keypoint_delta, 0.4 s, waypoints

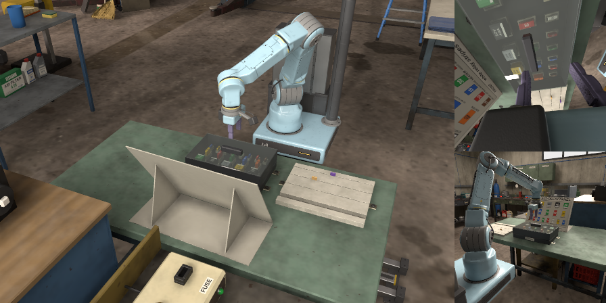R 11 785 1283, 1 100 0, 41 0 91, 58. Base. Camera 941, 0 56 83, 100 1 0

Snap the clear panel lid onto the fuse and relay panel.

R514464531498501496501501504 B500500500
